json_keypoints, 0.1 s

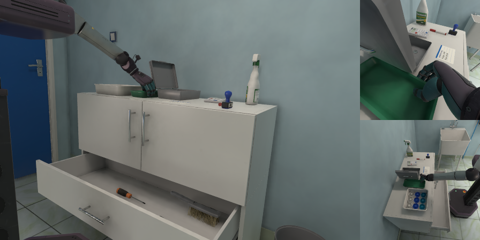R 706 100 883, 48 13 -87, 15 -99 -7, 26, tips 15 26 124, 21 67 125, 4 68 126, -12 68 122, -27 70 109. Camera -266 -731 958, 83 52 -18, 54 -84 5
{"arm": {"points": [647.9, 83.9, 986.8, 702.4, 122.3, 884.4, 709.2, 76.9, 881.3], "thumb": [14.9, 26.4, 124.3], "index": [21.0, 67.0, 125.4], "middle": [4.0, 67.7, 125.6], "ring": [-12.3, 68.3, 121.8], "little": [-27.4, 70.2, 109.3]}}

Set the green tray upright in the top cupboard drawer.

{"arm": {"points": [649.7, 83.6, 979.7, 704.2, 122.2, 877.4, 711.1, 76.5, 874.3], "thumb": [15.1, 26.0, 124.4], "index": [21.0, 67.0, 125.8], "middle": [4.1, 67.9, 125.7], "ring": [-12.3, 68.2, 121.9], "little": [-27.3, 70.1, 109.3]}}
